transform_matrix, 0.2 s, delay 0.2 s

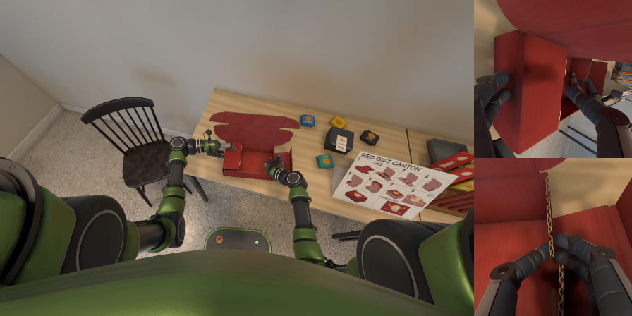R 519 -153 826, 73 -1 -69, -2 -100 0, 0, tips 0 -7 145, 12 8 146, -12 7 146. L 520 67 919, 25 -71 -66, -1 -68 73, 71, tips 0 25 148, 12 -63 146, -12 -63 147. Base. Camera 93 5 1700, 45 3 -89, 7 -100 0
right matrix: 0.689 -0.015 0.725 0.519 -0.009 -1.000 -0.013 -0.153 0.725 0.003 -0.689 0.826; gripper: 0.000; thumb: 0.000 -0.007 0.145; index: 0.012 0.008 0.146; middle: -0.012 0.007 0.146
left matrix: 0.969 -0.010 0.246 0.520 0.173 -0.683 -0.710 0.067 0.175 0.731 -0.660 0.919; gripper: 0.071; thumb: 0.000 0.025 0.148; index: 0.012 -0.063 0.146; middle: -0.012 -0.063 0.147
base: 0.000 0.000 0.000

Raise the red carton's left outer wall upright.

right matrix: 0.660 -0.011 0.751 0.516 -0.008 -1.000 -0.007 -0.151 0.751 -0.002 -0.660 0.816; thumb: 0.000 0.007 0.138; index: 0.012 -0.001 0.142; middle: -0.012 -0.005 0.141
left matrix: 0.969 -0.013 0.248 0.521 0.160 -0.732 -0.662 0.064 0.190 0.681 -0.707 0.915; gripper: 0.056; thumb: 0.000 0.011 0.145; middle: -0.012 -0.059 0.148
